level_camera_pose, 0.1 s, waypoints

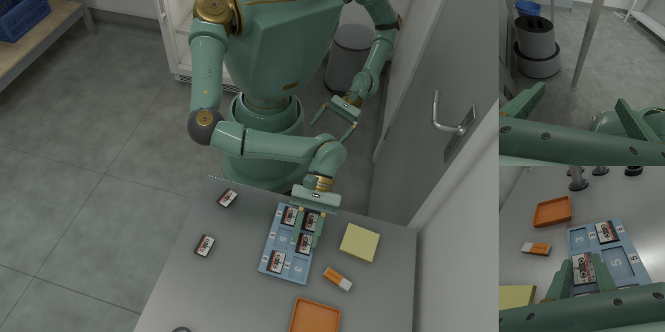R 122 786 375, -24 56 -79, -95 0 30, 32. L 258 945 855, -63 51 -59, -70 -4 71, 110. Camera 1610, -1 80 60, 100 1 0
R530696344476556421405500530032 L565736464437551441430496571110

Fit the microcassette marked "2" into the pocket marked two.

R530696344476556421405500530043
